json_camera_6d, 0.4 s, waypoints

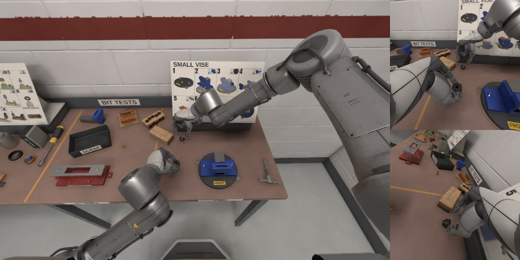R -65 11 775, -8 73 68, -90 -35 26, 23, tips 14 23 134, 16 78 136, 7 47 80, -11 44 71. L -76 129 620, 47 37 80, 43 70 -57, 11, tips 15 -31 134, 17 -69 136, 7 -49 68, -11 -46 60. Base. Camera 660, 0 -65 -76
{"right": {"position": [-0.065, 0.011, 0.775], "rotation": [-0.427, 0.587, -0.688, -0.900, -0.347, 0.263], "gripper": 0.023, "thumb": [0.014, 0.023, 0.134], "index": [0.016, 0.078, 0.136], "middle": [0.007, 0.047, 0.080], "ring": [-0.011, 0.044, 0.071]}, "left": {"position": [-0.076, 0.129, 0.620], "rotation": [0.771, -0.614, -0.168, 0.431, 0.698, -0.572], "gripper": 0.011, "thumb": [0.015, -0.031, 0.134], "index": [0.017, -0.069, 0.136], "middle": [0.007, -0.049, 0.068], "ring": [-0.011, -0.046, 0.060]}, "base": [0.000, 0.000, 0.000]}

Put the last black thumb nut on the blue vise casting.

{"right": {"position": [-0.062, 0.040, 0.803], "rotation": [-0.429, 0.625, -0.652, -0.901, -0.350, 0.257], "gripper": 0.023, "thumb": [0.014, 0.023, 0.134], "index": [0.016, 0.078, 0.136], "middle": [0.007, 0.047, 0.080], "ring": [-0.011, 0.044, 0.071]}, "left": {"position": [-0.074, 0.129, 0.619], "rotation": [0.772, -0.613, -0.168, 0.431, 0.699, -0.571], "gripper": 0.000, "thumb": [0.017, -0.048, 0.129], "index": [0.019, -0.052, 0.130], "middle": [0.007, -0.048, 0.068], "ring": [-0.011, -0.046, 0.060]}, "base": [0.000, 0.000, 0.000]}
